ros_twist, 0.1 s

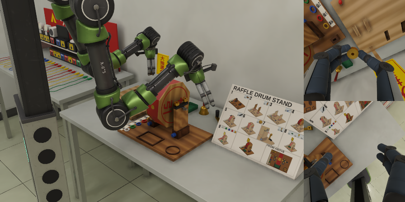R 516 -217 323, 34 -13 -93, -34 -94 1, 101, tips 0 -60 145, 12 58 147, -12 58 147. L 555 373 241, 1 3 -100, 33 94 3, 15, tips 0 15 145, 12 -17 146, -12 -17 146. Base. Camera -217 -1250 905, 39 82 -43, 90 -44 -3

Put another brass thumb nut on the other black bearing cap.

right_twist: {linear: {x: 0.000, y: 0.000, z: 0.000}, angular: {x: 0.00, y: 0.00, z: 0.00}}
right_gripper: {position: 0.102}
right_thumb: {thumb_x: 0.000, thumb_y: 0.000, thumb_z: 0.000}
right_index: {index_x: 0.000, index_y: 0.000, index_z: 0.000}
right_middle: {middle_x: 0.000, middle_y: 0.000, middle_z: 0.000}
left_twist: {linear: {x: -0.029, y: -0.208, z: 0.013}, angular: {x: -0.04, y: -0.03, z: -0.76}}
left_gripper: {position: 0.000}
left_thumb: {thumb_x: 0.000, thumb_y: 0.000, thumb_z: 0.000}
left_index: {index_x: 0.000, index_y: 0.000, index_z: 0.000}
left_middle: {middle_x: 0.000, middle_y: 0.000, middle_z: 0.000}
cmd_vel: {linear: {x: 0.000, y: 0.000}, angular: {z: 0.00}}
